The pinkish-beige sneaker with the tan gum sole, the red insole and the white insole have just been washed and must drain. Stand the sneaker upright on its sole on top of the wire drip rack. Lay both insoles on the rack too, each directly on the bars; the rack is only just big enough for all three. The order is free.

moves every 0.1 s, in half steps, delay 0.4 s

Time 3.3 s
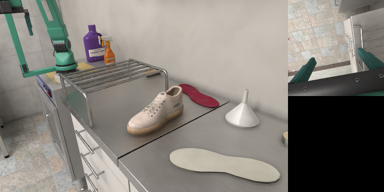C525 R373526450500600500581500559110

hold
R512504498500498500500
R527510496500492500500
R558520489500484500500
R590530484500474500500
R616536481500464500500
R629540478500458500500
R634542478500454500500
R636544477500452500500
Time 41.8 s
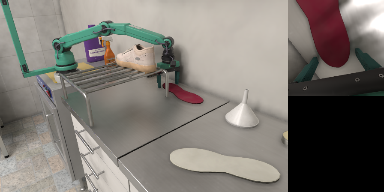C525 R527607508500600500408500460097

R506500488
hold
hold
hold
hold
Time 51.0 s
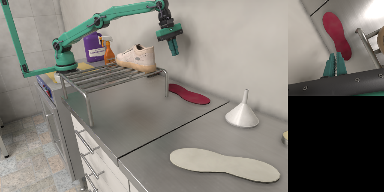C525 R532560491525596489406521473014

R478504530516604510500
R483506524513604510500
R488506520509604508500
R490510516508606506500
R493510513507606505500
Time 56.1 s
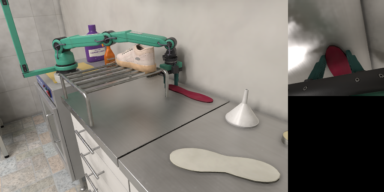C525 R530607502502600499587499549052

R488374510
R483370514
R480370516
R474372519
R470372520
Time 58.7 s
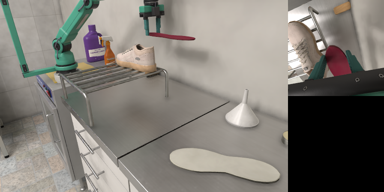C525 R506538509502600499587499549051

R384508424501504502500
R388516423
R390524422
R392536425500502500500
R394546427
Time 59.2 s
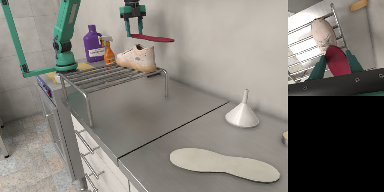C525 R484538499502600499588499547051

R394558437
R396568445
R403582466500500500500
R413594488
R429596501
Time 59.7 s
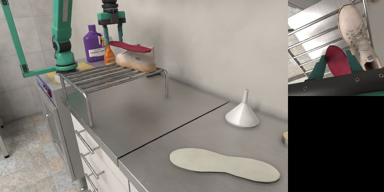C525 R461544483501600499589499546051

R444590504
R462574500
R477558498
R489538496
R495524497500500500540
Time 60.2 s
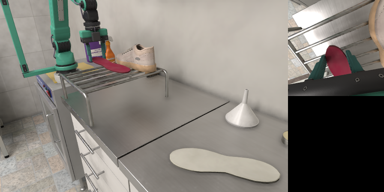C525 R442560476501600499589500546051

R499512498500500500540
R500506500500500500540
R500502500500500500540
R500500500500500500530
hold
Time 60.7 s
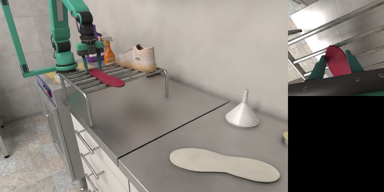C525 R437572476501600499589500546051

hold
hold
R500498500496498498500
R502494499492496494500
R500490497481494487500
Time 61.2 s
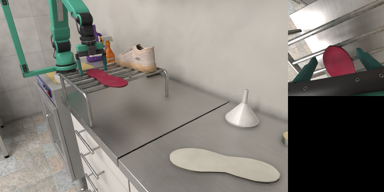C525 R437573476501600499589500546102

R502486496475492482500
R502488496467490478500
R503488495464490475500
R502490493463490476500
R502492493463492476500
R502494493460492476500
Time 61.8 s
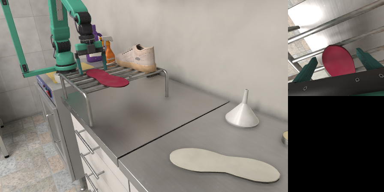C525 R437571476507599491588498548102

R503496495460492476500
R503498495460494476500
R503498495460494476500
R503498495460496476500
R503498495460496476500
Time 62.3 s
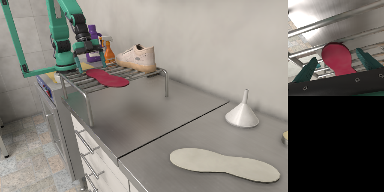C525 R438570474525591467584497554102

R503502495461498475500
R503504495463498476500
R502510496468500480500
R502512496476500483500
R502516499486500489500
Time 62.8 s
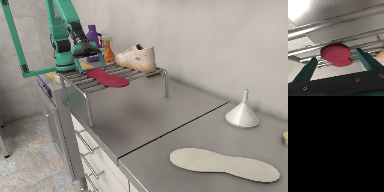C525 R439569473541572444581499559102

R502518499492500494500
R500516500
R500512500
hold
hold
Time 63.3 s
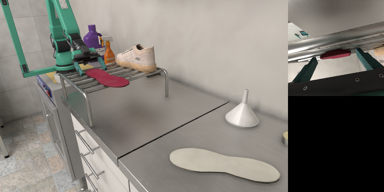C525 R439571472550553432581500559102

hold
hold
R500500500500500500493
hold
hold
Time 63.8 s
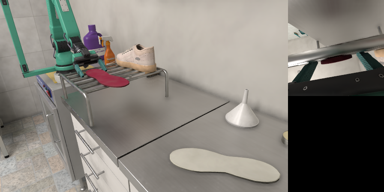C525 R439574472551552431581500559102

R500500500500500500493
hold
R500500500500500500493
hold
R500500500500500500493
hold
R500500500500500500493
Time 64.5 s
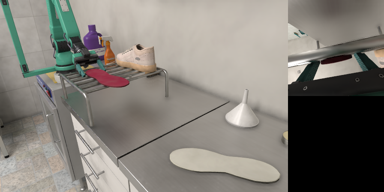C525 R439574472551552431581500559089

hold
R500500500500500500493
hold
R500500500500500500493
hold
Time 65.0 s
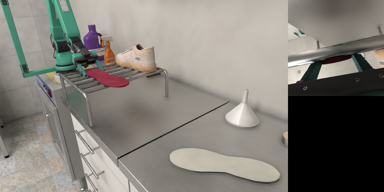C525 R439574472551552431581500559074

hold
R500500500500500500493
hold
R500500500500500500493
hold
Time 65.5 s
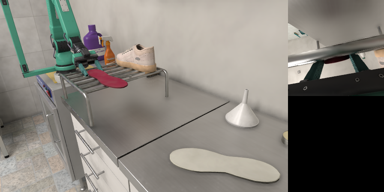C525 R439574472551552431581500559064

R500500500500500500493
R500500500500500500493
R500500500500500500493
hold
R500498500
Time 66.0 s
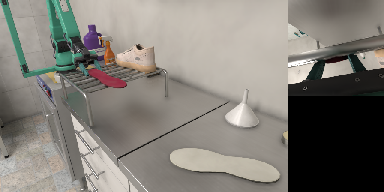C525 R439574472551552431581500559054

R500492500500500500493
R502480499
R505462493499500498500
R510446487496500498493
R517432476495500497493
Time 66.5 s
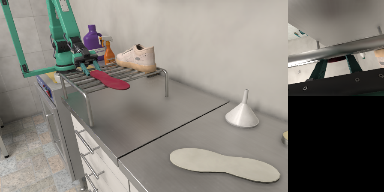C525 R439574472551552431581500559047

R523428468495500497500
R530430460493500495500
R531438456493500495493
R528454462493500495500
R522470470
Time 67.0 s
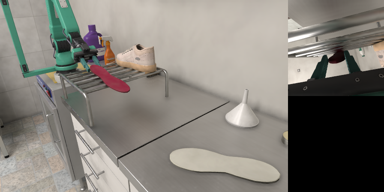C525 R440566471551550430581500559042

R512484483
R506492492
hold
hold
hold
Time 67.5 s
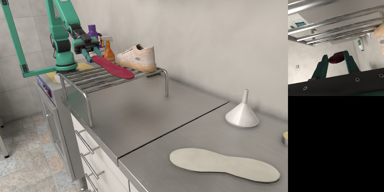C525 R446554462553546428581500559040

R498502504
R494504508
R487510516
R482518522
R479526528
R478532530
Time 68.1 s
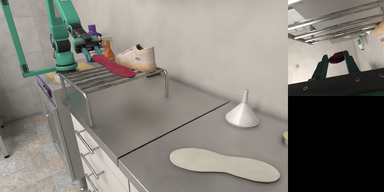C525 R447554462553546428581500559040

R478538530
R480542529
R482546525
R485546520501500502500
R490548516
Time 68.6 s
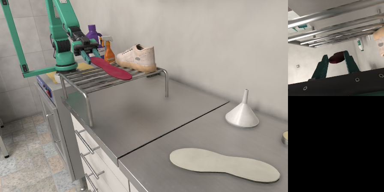C525 R443558467553545428581500559040

R492548512
R494542508
R497532505
R498522501
R498514501500500500540
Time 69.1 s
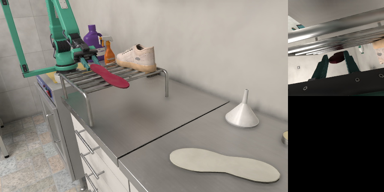C525 R440567472553546429581500559040

R500508500500500500540
R500504500500500500540
R500502500500500500540
R500500500500500500538
hold
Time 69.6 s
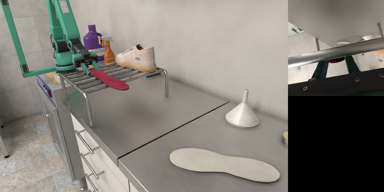C525 R439573472553546428581500559040

hold
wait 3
R500494500504500502500
R502486499507500505500
R506474495513500510500
R511464488520500515500
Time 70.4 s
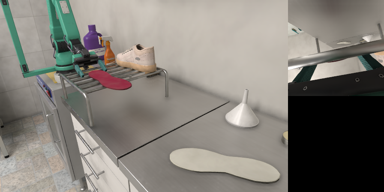C525 R439573472553546428581500559101

R518466478525500518500
R523474468528500521500
R528490462525500518500
R530506460520500515500
R525520467513500510500
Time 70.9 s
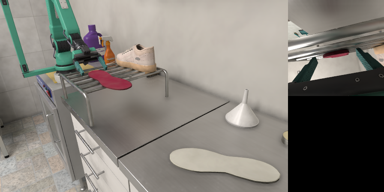C525 R440569471550554433580500559101

R517528476
R510532487
R505528493500500500495
R503522497
R502516499
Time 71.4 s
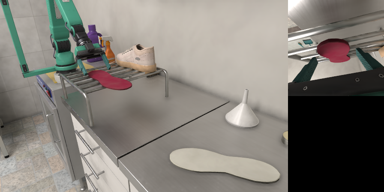C525 R446569464543569442580500559101

hold
hold
hold
R500500500500500500460
R500500500500500500460
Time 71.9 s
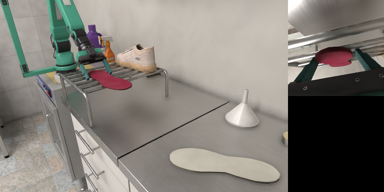C525 R447574463543569442580500559096

R500500500500500500469
hold
hold
hold
hold
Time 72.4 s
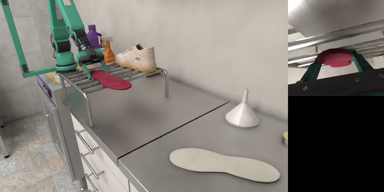C525 R447574463543569442580500559072

hold
hold
hold
R500500500500500500495
hold
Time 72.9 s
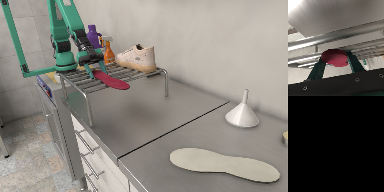C525 R447574463543569442580500559053

hold
R500490500
R500476497
R506452488494496502500
R513432474487490503500
R523416453474482509500
R533410429463476515500
R540418413454470519500
R543430403449466526500
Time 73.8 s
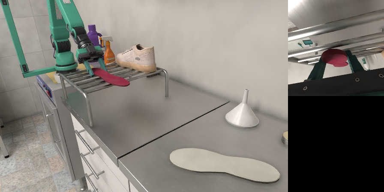C525 R447569462543569442580501560053

R542440399446466531500
R537450397445468534500
R536458398445468537500
R534466400446470539500
R533472404447472543500
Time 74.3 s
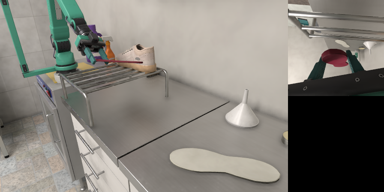C525 R455553447547557433565529570053

R530476404449474545500
R527480406448474547500
R525484407450476549500
R525488410451478550500
R525492410452478552500
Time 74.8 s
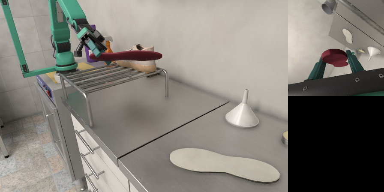C525 R462545426550543425536569563053

R523496411453480554500
R522500413455480555500
R521502415456482557500
R523506417456482557500
R524508419459482557500
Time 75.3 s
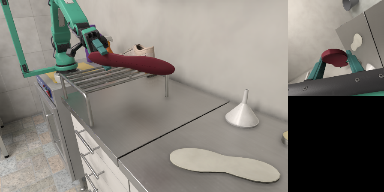C525 R468542407549533420498593537053

R524512419459484557500
R524514421459484557500
R526520424459484557500
R529528428460484556500
R531536431462486554500
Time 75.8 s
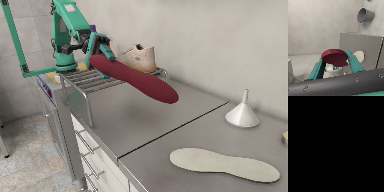C525 R473543390548527417457590505053

R529550440467488548500
R525558451473490540500
R518554468483494527500
R510542481490496516500
R505526491
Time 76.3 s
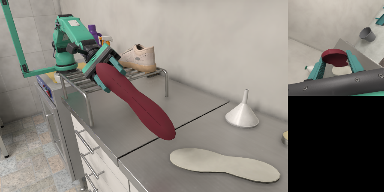C525 R479549374548523415427564476053

hold
hold
hold
hold
R509496505
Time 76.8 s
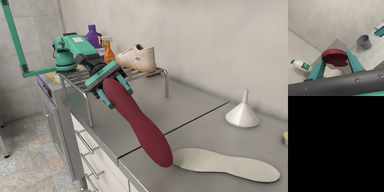C525 R481558369548521415419549467053

R519494510499498498500
R538490521499494498500
R552490530496492498500
R566494537495490497500
R571502540493490495500
R567518538493490495500
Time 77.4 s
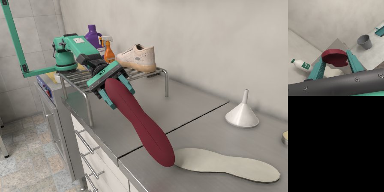C525 R483557369549521415420549466053

R562530535493490495500
R546534527
R531532519
R517528512501498502500
R510524510505498503500
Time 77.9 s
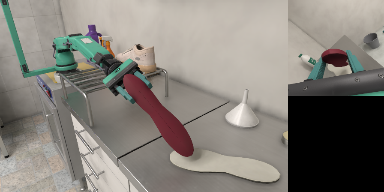C525 R496558377555517418423550459053

R507514512511498507500
R505508516517498512500
R506500521521498516500
R506502526522498518500
R507504531524496517500
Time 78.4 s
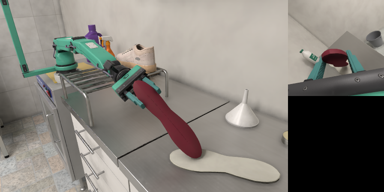C525 R501564380557517419424550457053

R507504533524496517500
R508506535524496517500
R507506533521496516500
R504504527516496513500
R504504520511498507500
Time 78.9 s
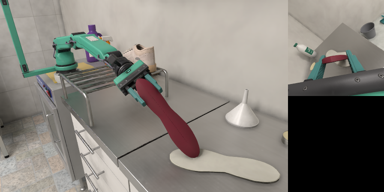C525 R502564385555534424420547463053

hold
R502504506504500502500
hold
hold
hold
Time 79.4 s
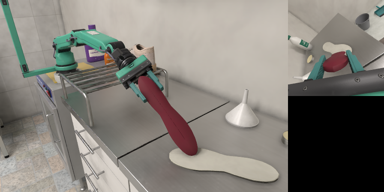C525 R503565390553547430417544467053

hold
R502498499499500498490
R502496496496500498500
R504494492492500496500
R503494485487500493500
R504500479484500490500
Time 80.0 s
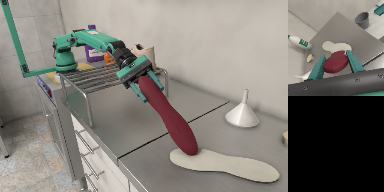C525 R504566391553548430416544467053

R503508475481500490500
R500516472478500489495
R497522471478500489500
R496532473478502489500
R494536477478502489500
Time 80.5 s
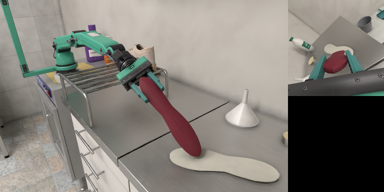C525 R504565388555541427418545464050

R496540483481500490500
R496538488487500493500
R498532494492500496500
R497524497
R498518501500500500500
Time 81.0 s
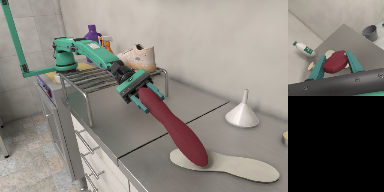C525 R504571383557525422421545457051

R498512501501500502500
R498510501
R500506500501500502500
R500504500501500502500
hold
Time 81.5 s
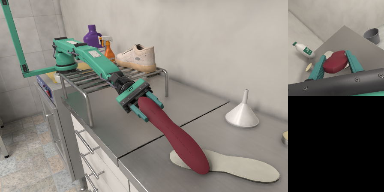C525 R503577382557521421422545456051

hold
hold
R501500502
R504498505503500500500
R505492506508500501500
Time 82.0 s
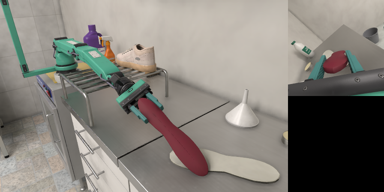C525 R503578382557522421422544456051

R506484511514500504500
R502476512518500506500
R499472514520500509500
R496472514522502508500
R494472515520502509500
R491476515519502508500
R493478516518502509500
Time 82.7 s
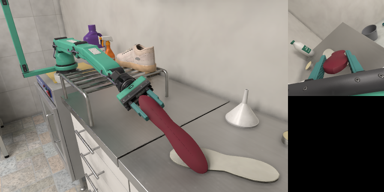C525 R504575383557528422421545459051

R494480518516502507500
R494480518516500507500
R495482519515500506500
R494486518513500507500
R497488515509500505500
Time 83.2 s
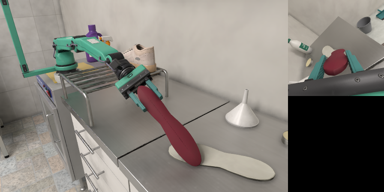C525 R502570386554542427418546466051

R496494511
R498496507504500502500
hold
hold
hold
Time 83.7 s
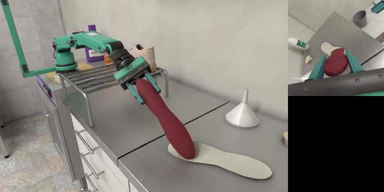C525 R501567390551551431416545471051

hold
R503498497499500498490
R505496496496500495500
R511496491491500492500
R516498487487500487500
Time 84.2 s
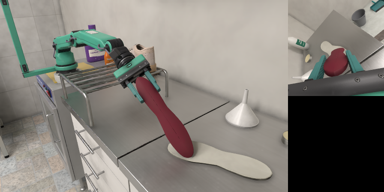C525 R501566390551553432415545472051

R521508485485500484500
R524518485484502480500
R525528487482502478500
R525536490481502477500
R523544494484500477500
